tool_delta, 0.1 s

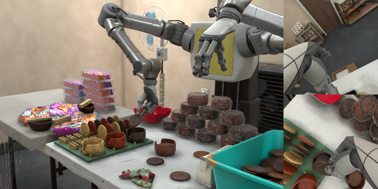R -11 427 1543, -51 74 -44, 56 68 48, 0, tips 17 41 134, 17 59 135, 7 48 68, -11 47 60. L 199 135 985, 0 100 0, 70 0 71, 104, tips 9 10 133, 25 -112 135, 6 -113 135, -11 -113 131. Base. Camera 560, 0 21 98, 100 0 0

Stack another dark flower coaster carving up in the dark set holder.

R499501501500500500500t501515495i503487495m500500501r500500500 L499500500 B500500500
